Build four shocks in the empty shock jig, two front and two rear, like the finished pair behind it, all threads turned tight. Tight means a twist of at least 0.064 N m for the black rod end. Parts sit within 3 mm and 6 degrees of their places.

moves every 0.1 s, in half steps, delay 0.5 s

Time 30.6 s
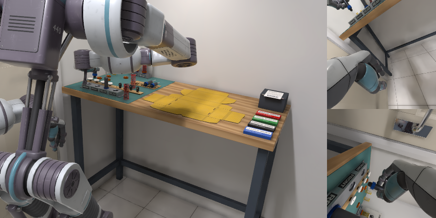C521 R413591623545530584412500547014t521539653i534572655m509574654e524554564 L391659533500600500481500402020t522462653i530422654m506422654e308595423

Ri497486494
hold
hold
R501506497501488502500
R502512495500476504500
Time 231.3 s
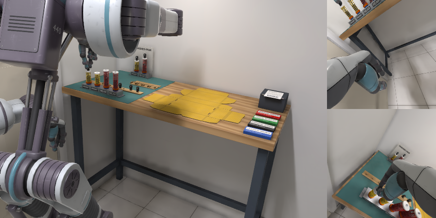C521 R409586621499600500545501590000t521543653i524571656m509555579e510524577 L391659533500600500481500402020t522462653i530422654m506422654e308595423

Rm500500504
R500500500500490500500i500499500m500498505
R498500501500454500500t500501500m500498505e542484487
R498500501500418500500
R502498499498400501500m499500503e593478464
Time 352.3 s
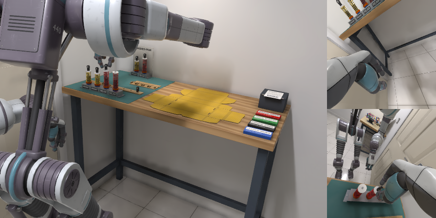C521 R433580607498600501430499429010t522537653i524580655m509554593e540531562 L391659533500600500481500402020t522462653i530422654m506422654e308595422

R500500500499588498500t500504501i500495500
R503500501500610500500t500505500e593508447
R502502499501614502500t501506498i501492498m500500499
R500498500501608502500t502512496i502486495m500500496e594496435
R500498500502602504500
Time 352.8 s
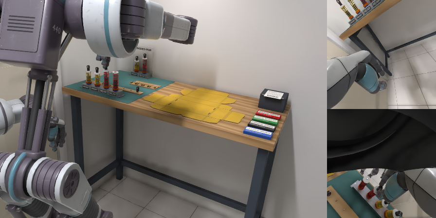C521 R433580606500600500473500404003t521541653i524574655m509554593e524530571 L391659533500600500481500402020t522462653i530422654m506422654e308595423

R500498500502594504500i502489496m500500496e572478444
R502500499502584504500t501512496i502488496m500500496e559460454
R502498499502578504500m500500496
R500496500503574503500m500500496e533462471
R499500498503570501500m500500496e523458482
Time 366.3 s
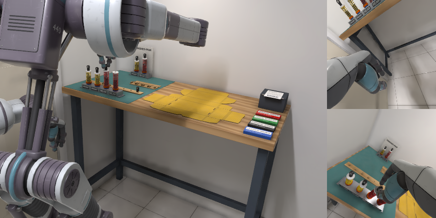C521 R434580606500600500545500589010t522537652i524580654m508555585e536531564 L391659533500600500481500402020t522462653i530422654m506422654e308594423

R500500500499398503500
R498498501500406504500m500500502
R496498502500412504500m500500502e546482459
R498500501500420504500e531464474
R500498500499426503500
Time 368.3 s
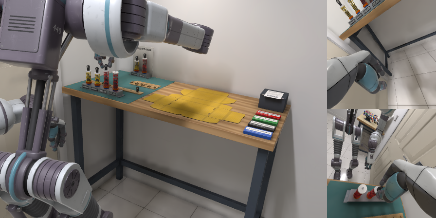C521 R434580606499600501427500432007t522538653i524577655m509555592e540537560 L391659533500600500481500402020t522462653i530422654m506422654e308595423

R500502500499580498500t501508498i501492498m500500498e562512466
R503502501500608500500t500502500i500499500m500500499e590524446
R503500501503614501500t501505499i501495499
R502500499501612502500t501512496i502489496m500500497
R500500500502608504500t502515495i503484494m500500496e590494435
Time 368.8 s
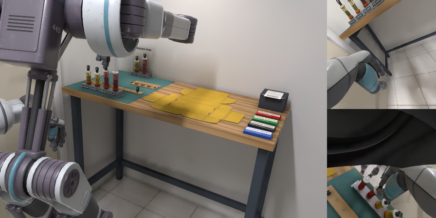C521 R433580606499600500475500403000t522544653i524572655m509554593e524529571 L391659533500600500481500402020t522462653i530422654m506422654e308594423

R500500500502598504500t502512496i502487496
R502498499502588504500m500500496
R500498500502582504500i501488496m500500496
R500498500503578503500t501510497i501490496m500500496e537466470
R500498500503574501500t501509497i501492497m500500496e527458480
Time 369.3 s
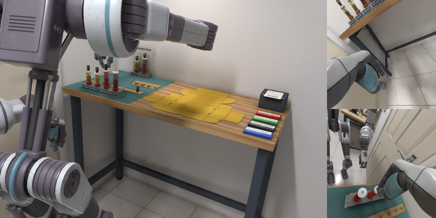C521 R433580607502600499407501464000t521546653i525570655m509555591e544533559 L391659533500600500481500402020t522462653i530422654m506422654e308594423

R501498497503572501500t501508498i501493498m500500496
R499500498503572501500m500500496
R502500499503576501500i501492497m500500496
R500498500503578501500m500501497e483510516
R500498500502584499500t501506498i501494498
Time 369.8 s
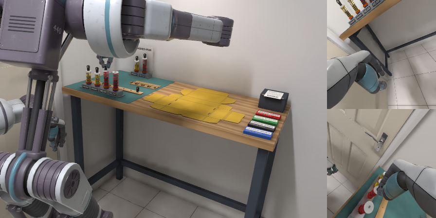C521 R434580607501600499408501539000t521546653i524569655m509555585e558527548 L391659533500600500481500402020t522462653i530422654m506422654e308595423

R500498500502592499500e447516546
R500498500502600499500t501508498i501492498e429516559
R499498498501608497500
R499498498501598497500t501505499i501495499e404516566
R497498499503564497500t500501500i500499500e432498545
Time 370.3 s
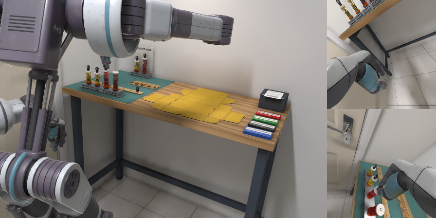C521 R434580607499600499453500588000t521546653i524570655m509555579e558526548 L391659533500600500481500402020t522462653i530422654m506422654e308594423

R500498500502532495500t500499500i500501500e463484526
hold
Rt501499499i500501499
Ri500502499
Rt500496500i499505500
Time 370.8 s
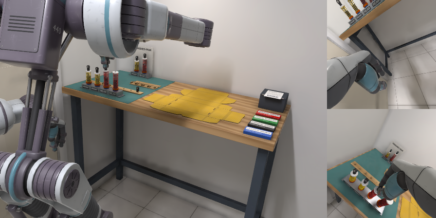C521 R434580606498600500537501593000t521545653i524570655m509556578e540531561 L391659533500600500481500402020t522462653i530422654m506422654e308595422

Rt500492500i499509500m500500502
Rt500493500i499507500m500499509
Rt500496500m500499506
Rm500499509
R500500500498474501500m500500507
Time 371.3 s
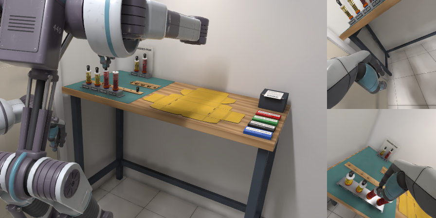C521 R434580606500600500544500590000t521543653i524572654m509556578e536529565 L391659533500600500481500402020t522462653i530422654m506422654e308594422

R498500501498434501500e562480461
R500500500500408500500
R502498499501398502500m500500502e590478435
R500498500500400504500
R499498503500406504500e562482446
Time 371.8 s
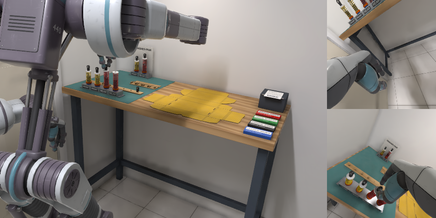C521 R434580606500600500543500590011t521536653i523580655m509554587e536529565 L391659533500600500481500402020t522462653i530422654m506422654e308594423

R499498503500414504500
R499498503500422504500e529464475
R500500500499428503500
R500498500499430503500
R498500501499430503500
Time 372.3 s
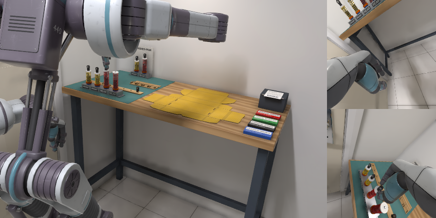C521 R434580606501600499463501593011t521536653i523580655m509554593e553524552 L391659533500600500481500402020t522462653i530422654m506422654e308595422

R499500503499430503500
R499498503498430501500e477546518
R496498502498424501500e462594522
R497502499498416501500e445596534
R498502501498408501500
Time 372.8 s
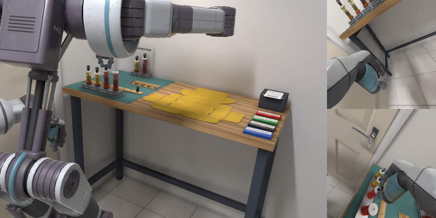C521 R434580606501600500412501548011t521536653i523580655m509554593e559517547 L391659533500600500481500402020t522462653i530422654m506422654e308595423

R498500501499400498500
R497498499499396498500e413500562
R497500497497396499500t501505499i501496499m500500499
R499498498498396496500t500500501i500501500m499500500e408484560
R499500498498398496500t500503500i500498500e413472556
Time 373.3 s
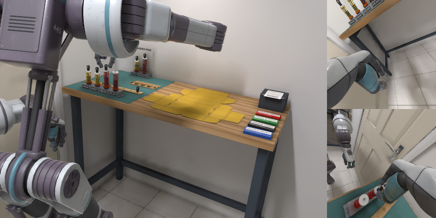C521 R434580607499600500402500480011t521536653i523580655m509554593e552532552 L391659533500600500481500402020t522462653i530422654m506422654e308595422

R500498500498430496500t500503501i500499501e440466538
R498498501498470496500t500505500
Rt500505500i500496500m501500500
R502500499499502498500t500505500i500495500
R502500499500530500500t500505500i500495500e526484489
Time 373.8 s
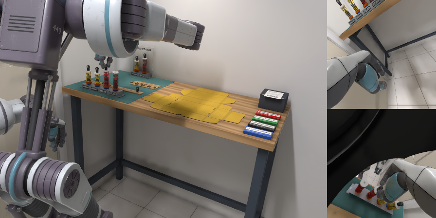C521 R433580606499600500457500410008t521538653i524579654m508554593e531535566 L391659533500600500481500402020t522462653i530422654m506422654e308595422

R498500501502566499500t500505500i501495500
R501498502502588499500t500505500i501495500
R502500499501592502500t501506498i501494498
R503500501502586504500t503519493i503482493m500500497
R500500500500576504500t505530486i505471486m500499496
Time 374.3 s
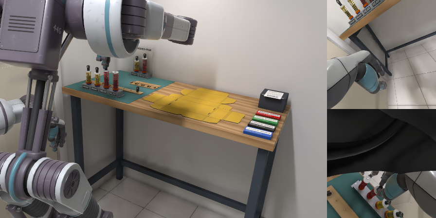C521 R433580606500600499475499403000t522544654i524574655m509554593e524530571 L391659533500600500481500402020t522462653i530422654m506422654e308595422

R500500500499564503500t506534485i505469485
R500498500501552502500t507533485i505469485m500500496e546496466
R500498500501534502500m500500496
Rt508528489i503473488
R500498500501504502500t504512496i501489496m500499501
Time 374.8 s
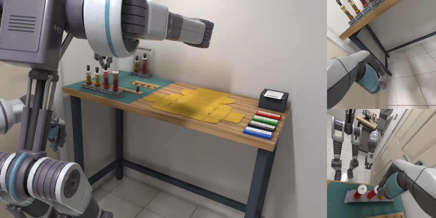C521 R433580607501600500416501446000t520547653i525571655m509554591e540531561 L391659533500600500481500402020t522462653i530422654m506422654e308594423

Rt501500500i501500500m500500503
Rt501500500i501500500
Rt501500500i501500500
Rt501500500i500500499
Rt501498499i500502499
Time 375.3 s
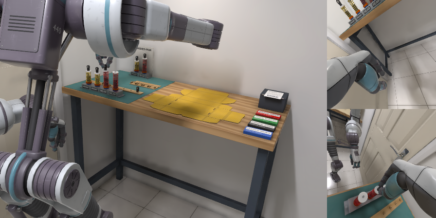C521 R433580607500600499403500475000t517548653i525571654m509554586e549531555 L391659533500600500481500402020t522462653i530422654m506422654e308594423

Rt502493500i499506500m500500501
Rt504489500i498510500m500500502
Ri497508500m500500503
Rt502496500i498503500
Ri499499500m500501502
hold
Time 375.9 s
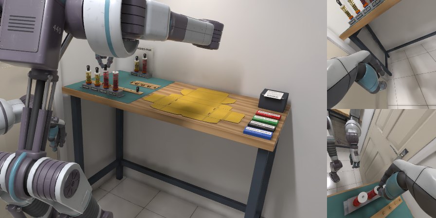C521 R433580607500600500403500475000t517545653i526573654m509554589e549531555 L391659533500600500481500402020t522462653i530422654m506422654e308594423

hold
hold
hold
R500478500
R500454500500502500500
R500444500500512500500t501501500i500499500e510466498
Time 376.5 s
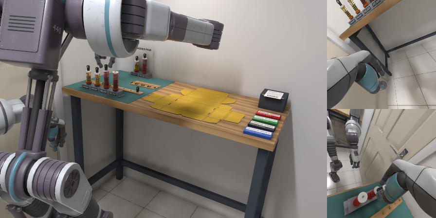C521 R433580607500600500403500475011t521536653i524580654m509554592e549531555 L391659533500600500481500402020t522462653i530422654m506422654e308594423

R500452500500524500500t501509498i501492498m500500498e518464491
R500458500500534500500t500501500i500499500m500500501
R502462499500538500500t500506499i500495499m500500499
R502468499500540500500t499496501i499504501m500500501
R503470501500540500500t500501500i500499500
R506476500501540502500t501508498i501493498m500500497e524468479
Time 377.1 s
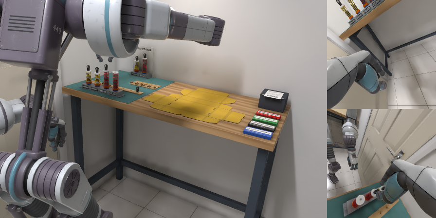C521 R433571607500600500402500481011t521536653i524580654m509555592e550527555 L391659533500600500481500402020t522462653i530422654m506422654e308595423

R509482501501538502500t500498501i500501501m500500501
R515490500502540499500
R515498500502540499500i499506502
R518504501500540500500
R520510501500538500500
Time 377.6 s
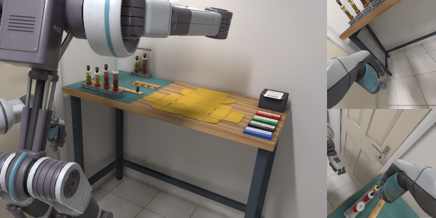C521 R434562607500600499401500516006t521540652i524577654m509555592e556519551 L391659533500600500481500402020t522462653i530422654m506422654e308594423

R523514499500538500500e519492479
R526518500501540502500e521494476
R526520500502540499500
R527522502502540499500
R527522502500540500500
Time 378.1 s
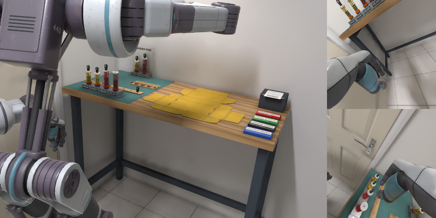C521 R438561607500600499414500550008t521538653i523578655m509555593e561514545 L391659533500600500481500402020t522462653i530422654m506422654e308594423

R526524500500540500500
R526524500500538500500
R526524500502538499500
R529522501501540497500e502506499
R527522502499540498500e499504503
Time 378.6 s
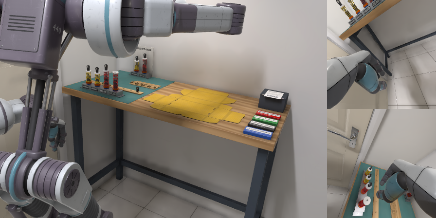C521 R444566607499600500437500578009t521538653i523579655m509555593e566514540 L391659533500600500481500402020t522462653i530422654m506422654e308594423

R527522502499540498500e499510503
R526522500500540500500e495514504
R526524500500538500500e492512508
R526524500501538497500
R527522502501540497500
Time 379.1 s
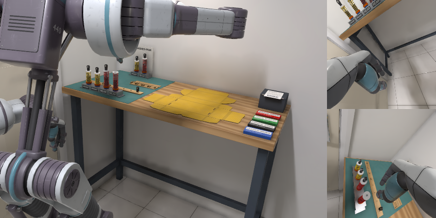C521 R452573607499600500469500595009t521538653i523579655m509555593e567517538 L391659533500600500481500402020t522462653i530422654m506422654e308594423

R527524502499540498500
R527524502499538498500
R526524500499538498500e486512514
R526522500499540498500e486512514
R526522500499540498500e485516515
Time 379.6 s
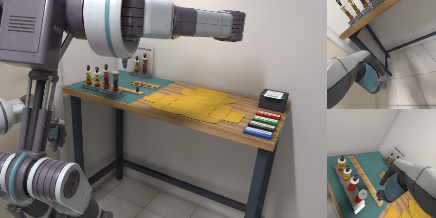C521 R459578608499600500505500600009t521538653i523579655m509555593e567521539 L391659533500600500481500402020t522462653i530422654m506422654e308595422

R526524500499540498500e486516514
R527526502499540498500
R527522502499540498500
R526522500499538498500
R524520501499536498500e487516510
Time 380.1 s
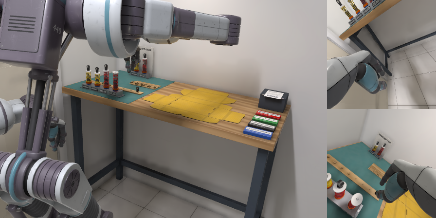C521 R466584608499600500540500591009t521538653i523579655m509555593e564525541 L391659533500600500481500402020t522462653i530422654m506422654e308595423

R520518501499532498500e488498513
R513514501499522498500e492484512
R509510501500512500500e497482508
hold
hold
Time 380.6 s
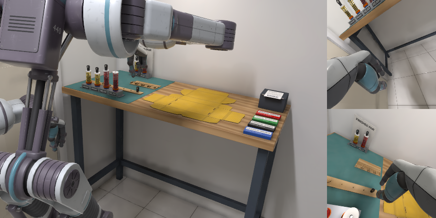C521 R474590608499600500570500571009t521538653i523579655m509555593e561531544 L391659533500600500481500402020t522462653i530422654m506422654e308595423

hold
hold
hold
R497522508499500498500
R495542513
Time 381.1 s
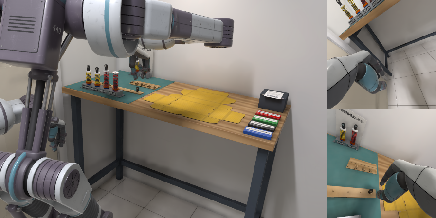C521 R476593608499600500580501560009t521538653i523579655m509555593e559529546 L391659533500600500481500402020t522462653i530422654m506422654e308595422

R493554516
R493548514e488518507
R497544508
R499536503
R499528498
R500518500
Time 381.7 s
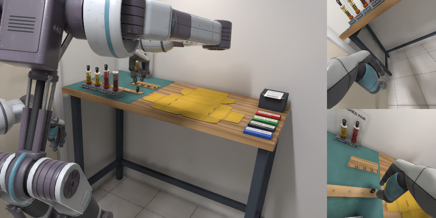C521 R476599610500600499580500561009t521538653i523579655m509555593e557531547 L391659533500600500481500402020t522462653i530422654m506422654e308595422

R500510500
R500504500
hold
Rt500505500i500496500
Rt500506500i501495500
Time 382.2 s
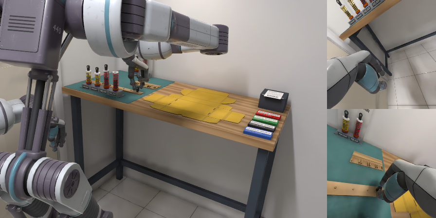C521 R475608611500600500580500561009t521538653i523579655m509555593e555536548 L391659533500600500481500402020t522462653i530422654m506422654e308595423

Rt500506500i501494500
Rt500505500i501494500
Rt500505500i500495500
Rt500505500i501494500
Rt500503499i500496499
Rt501509496i502490496m500500497
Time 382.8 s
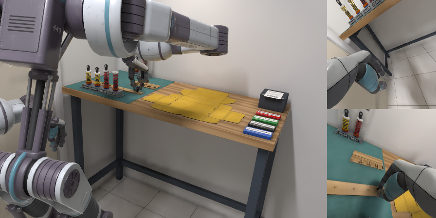C521 R475609611500600500580500561002t521542654i524575655m509555593e555537548 L391659533500600500481500402020t522462653i530422654m506422654e308594423

Rt502516494i503483493m500499496
Rt502519493i503482493
Rm500500496
Rm500500496
Rm500500496
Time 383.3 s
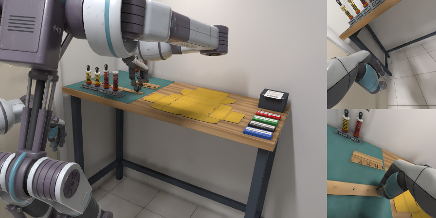C521 R475609611500600500580500561000t521545654i524570656m509555593e555537548 L391659533500600500481500402020t522462653i530422654m506422654e308594423

Rm500500496
hold
R500496500m500500496
R500488500
R500474500m500500496
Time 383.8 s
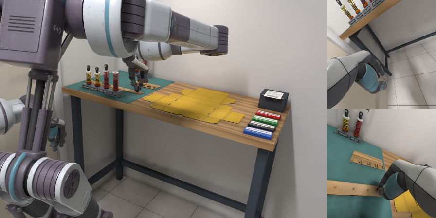C521 R475609611500600500580500561000t521547653i524569655m509554587e555537548 L391659533500600500481500402020t522462653i530422654m506422654e308595423

R500462500e502478504
R486452493499496498500e498470510
R463440483501490497500m500502499e487464521
R442432474503484497500e476432536
R434430471503480497500e466392544
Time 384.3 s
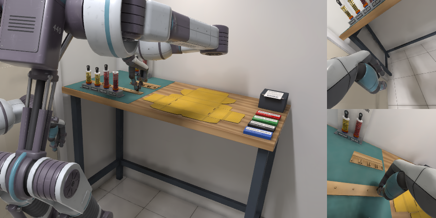C521 R475608611500600500580500561000t521547653i524569655m509554581e555536548 L391659533500600500481500402020t522462653i530422654m506422654e308595423

R433430469503480497500e457374544
R433430469503480497500e449378538
R436436470501482497500e448398532
R444440473501484497500e458422524
R457456479501486497500e461436516
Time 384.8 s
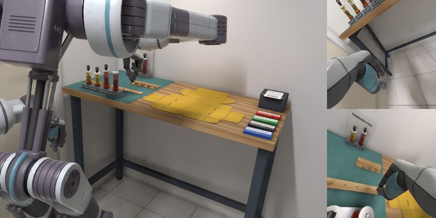C521 R466593608502600502574497567000t521547653i524569655m509556579e553526552 L391659533500600500481500402020t522462653i530422654m506422654e308595422

R471468486e472444510
R484482493500496500500e482460503
R495498498e498488501
hold
R500502500498500501500
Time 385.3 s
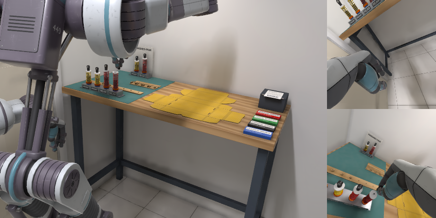C521 R450576600504600505562493578000t521547653i524569655m509556579e542498561 L391659533500600500481500402020t522462653i530422654m506422654e308595422

R500496500
hold
hold
hold
R503510501500502500500
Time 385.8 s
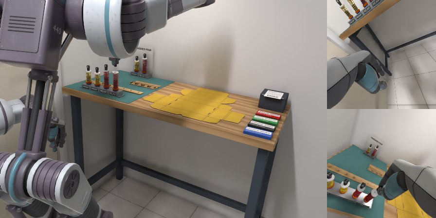C521 R447573599505600506559493580000t521547653i524569655m509556579e537491563 L391659533500600500481500402020t522462653i530422654m506422654e308595422

R503520501499504503500
R502526499499504503500
R502522499499504503500
R500518500
R500512500t503517494
R500510500
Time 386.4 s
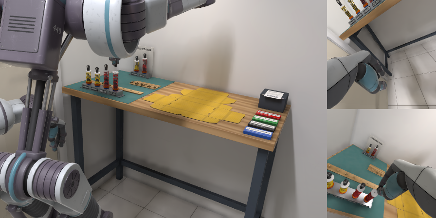C521 R447574599504600505560493579000t521547653i524569655m509556579e538491563 L391659533500600500481500402020t522462653i530422654m506422654e308595423

R500508500500502500500
R500506500500512500500e484498509
R500504500500522500500e471482514
R498504501500528500500e459466517
R498504501499528498500e459460517
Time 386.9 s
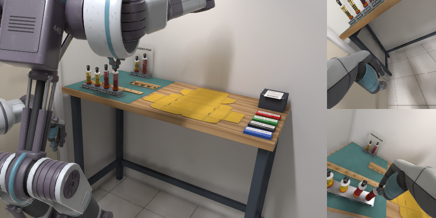C521 R447579599503600504562495578000t521547653i524569655m509556579e538495563 L391659533500600500481500402020t522462653i530422654m506422654e308595423

R498504501499528498500e455464516
R500504500499528498500e465478514
R502504499500518500500
R500504500
hold
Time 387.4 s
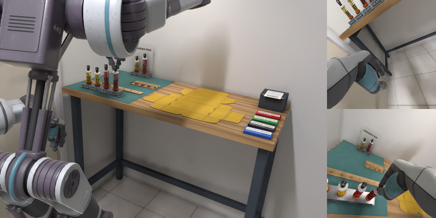C521 R447580598503600504574495567000t521547653i524569655m509556579e533492566 L391659533500600500481500402020t522462653i530422654m506422654e308595422

hold
Rt503513496i502486495
Rt501504499i501495499
Rt500499500i500501500
hold
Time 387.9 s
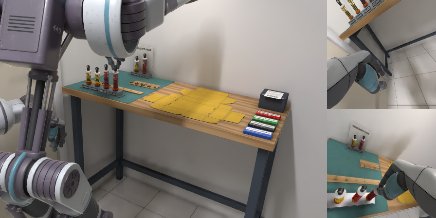C521 R447580599504600504583494555000t521547653i524569655m509556579e526487568 L391659533500600500481500402020t522462653i530422654m506422654e308595423

Rt500499500i500501500
hold
Rt500497500i499503500
Rt501493500i499507499m500498503
Rt501490500i499510499m500499504
Rt501494500i499507500m500499509
Rm500501506
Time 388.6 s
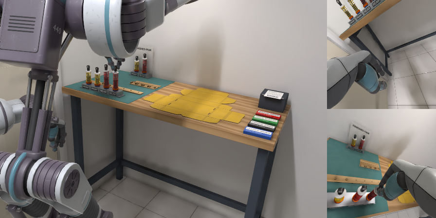C521 R447580599504600504583495555000t521545653i524571655m509556579e526487568 L391659533500600500481500402020t522462653i530422654m506422654e308595422

Rm500500504
R500500500498500501500i500499500m499500503
R502496504495500504500m499500503
R503492507494494507500
R504494505494460507500m500500503
R503498501497422503500e568480455
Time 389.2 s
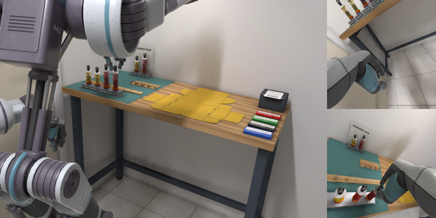C521 R447580598504600504583495555011t521536653i523581655m509555586e526487568 L391659533500600500481500402020t522462653i530422654m506422654e308595423

R502500499498402501500m500500502
R499498498500398500500m500500502e587484434
R499500498501398502500
R500500500499398503500e591496421
R502502499499402503500
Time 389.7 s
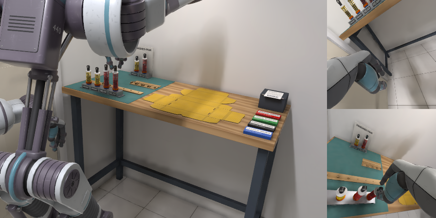C521 R447579599501600500577500564011t522536653i523580655m508555590e531487565 L391659533500600500481500402020t522462653i530422654m506422654e308595423

R500498500500406504500e561490434 Le501502502
R500500500500416504500
R500500500499426503500e514470471
R499500498497432503500e491446484
R498498501499442503500e474432495
